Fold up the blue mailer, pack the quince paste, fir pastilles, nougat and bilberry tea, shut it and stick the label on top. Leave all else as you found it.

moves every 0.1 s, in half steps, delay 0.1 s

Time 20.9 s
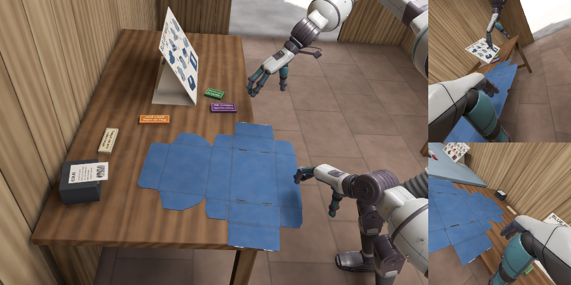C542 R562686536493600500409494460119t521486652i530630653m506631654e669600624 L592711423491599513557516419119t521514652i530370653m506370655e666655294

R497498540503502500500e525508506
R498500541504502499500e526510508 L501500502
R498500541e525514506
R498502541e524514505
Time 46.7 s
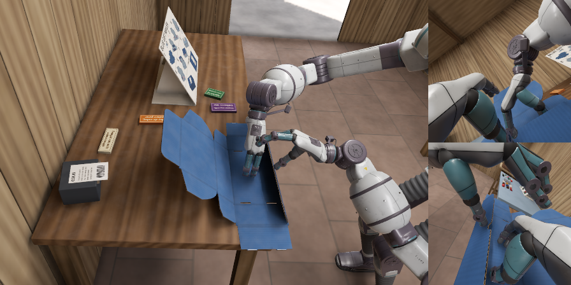C542 R545718462500600500474500404062t521517653i530599654m506599654e621682572 L557694449418557499557582501118t524509653i530372654m506370655e675724357

L551516444502500499500t498495500i500506500m500506500e560478433
L543514438505502494500t498499500i500508500m500509500e556472431
Rm499501501 L526504435515504484500t498501500i500508499m500510500e538462427
L512494436523506478500i500508499m500511500e516454425
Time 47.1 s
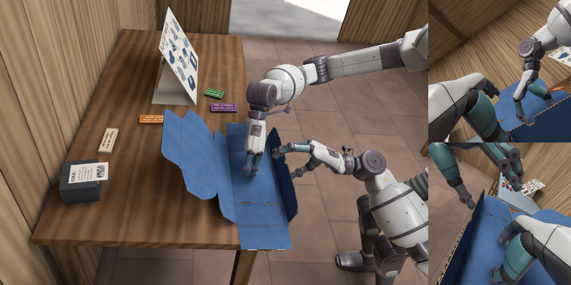C542 R545718461500600499474499404062t521517653i530599654m506599654e621683572 L569696437419558501558581502107t523505653i530380655m506375655e687720343

Ri501504501 L505490436525506474500i500509500m500511500e505448424
L502492439525506474500i500505500m500505500e501440422
Rt503497501 L500490440525506474500i500504500m500505500
L496492441525506474500t500494501i500503500m500501500
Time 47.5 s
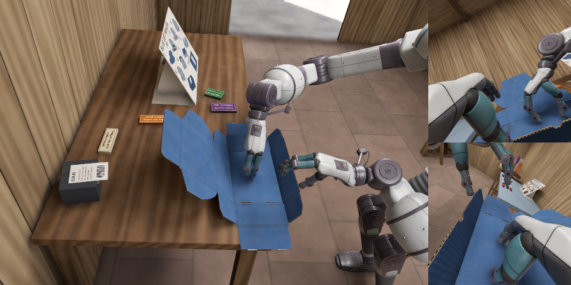C542 R545718461500600499474499403062t521517653i530599655m506599655e621683572 L571694424431570516572568513098t521507653i530390655m506388655e689708326

Ri500505500m500501500 L487494442525508474500t500499500i500501500
L471500444524510475500t500497500m500502500e488408421
L450504447524512475500t500495500
L434506452524514475500t500491500
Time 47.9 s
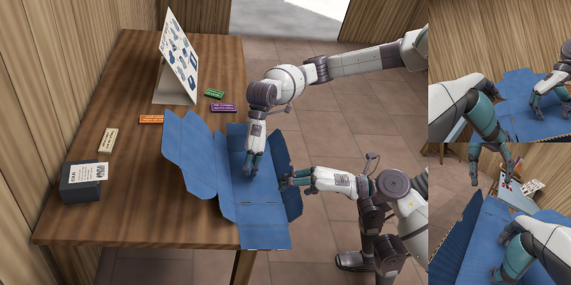C542 R545717462500600499474499404062t521517653i530599655m506599655e621682572 L569693413446577534584550520094t521505653i530392655m506390655e689690309

L427510452524514475500t500490500
L421510452525514476500t500491501i500508500m500504500
Rt502496500 L420514453528514477500t500502500i501500500m499500500
L416522458528510477500t500501500i500499500
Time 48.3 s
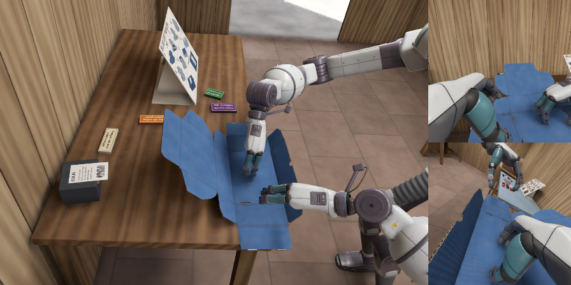C542 R545717462500600500474500403062t521517653i530599655m506599654e621682572 L555695403466578553594530518081t521494654i530393655m506392655e681673299

L413538468528502481500t500499500i500499500m500500499e451486504
L414554479528496484500t501484500i500510500m500505499
L420568490528490487500t500503499i500499500m500499500
L425574504526484491500t500503499
